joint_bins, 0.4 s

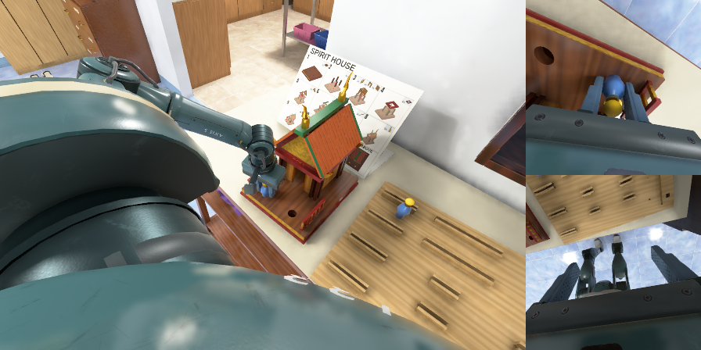R joints 126 44 -98 110 -60 97 -114, 382 -166 455, 0 0 -100, 0 -100 0, 110. L joints 52 72 -87 102 -117 55 -126, 387 393 48, 12 3 -99, -26 97 0, 31. Torso joints 464. Base. Head 49 49. Camera 81 59 629, 44 50 -75, 75 -66 0

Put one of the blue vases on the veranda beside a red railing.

128 128 128 128 128 128 128 255 127 127 128 127 127 127 128 0 128 128 128 128 128 128
